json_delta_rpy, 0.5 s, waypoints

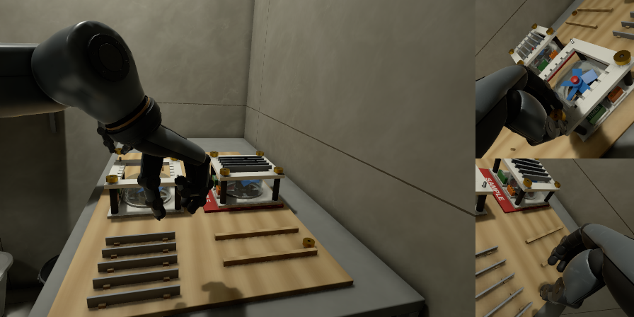R 654 -193 971, 1 0 -100, 90 43 0, 30, tips 17 23 124, 26 70 124, 6 70 125, -13 40 66. L 528 178 954, 0 0 -100, -97 25 0, 15, tips 16 -32 123, 25 -64 125, 6 -63 125, -13 -42 57. Base. Camera 634 -574 1171, 27 91 -31, 96 -26 7

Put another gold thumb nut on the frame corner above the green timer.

{"right": {"position": {"x": 0.2, "y": -0.4, "z": -0.3}, "grip": 0.31, "thumb": {"thumb_x": 0.1, "thumb_y": 0.0, "thumb_z": 0.0}, "index": {"index_x": -0.4, "index_y": 0.3, "index_z": 0.0}, "middle": {"middle_x": 0.0, "middle_y": -0.6, "middle_z": -0.1}, "ring": {"ring_x": -0.3, "ring_y": 0.2, "ring_z": -0.8}}, "left": {"position": {"x": 0.5, "y": 1.0, "z": -5.7}, "rotation": {"roll": 0.0, "pitch": 0.0, "yaw": -0.1}, "grip": 0.00, "thumb": {"thumb_x": 2.0, "thumb_y": -17.3, "thumb_z": -5.4}, "index": {"index_x": -1.0, "index_y": 8.8, "index_z": -2.5}, "middle": {"middle_x": 0.0, "middle_y": 9.2, "middle_z": -3.8}, "ring": {"ring_x": 0.2, "ring_y": 0.8, "ring_z": 0.5}}, "base": {"forward": -0.1, "left": 0.0, "turn_left": 0.0}}
